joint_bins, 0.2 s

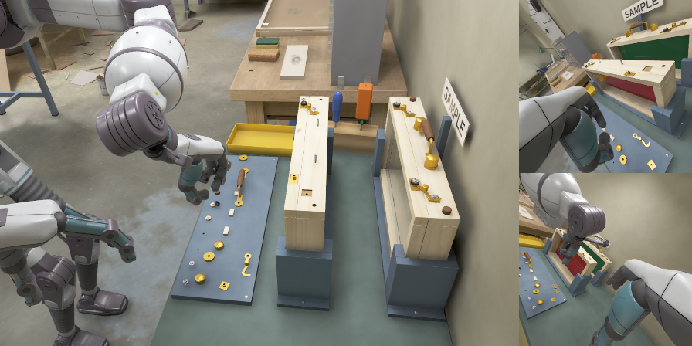R joints 74 99 -54 111 118 -34 -29, 620 -516 347, 25 15 -96, 84 46 29, 119, tips 21 -14 152, 30 130 154, 6 130 155. L joints 113 -9 -96 70 68 -114 141, 720 -226 240, 0 -1 -100, -41 -91 1, 3, tips 24 -42 133, 27 -75 136, 9 -55 93. Torso joints 471. Base. Camera 952 -829 783, -16 77 -62, 99 15 -6

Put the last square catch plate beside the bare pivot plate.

128 128 128 128 128 128 128 255 128 128 128 128 128 128 128 128 128 114 118 125 111 118 132 128 6 128 128 128 128 128 128 128 128 128 128 128 128 128
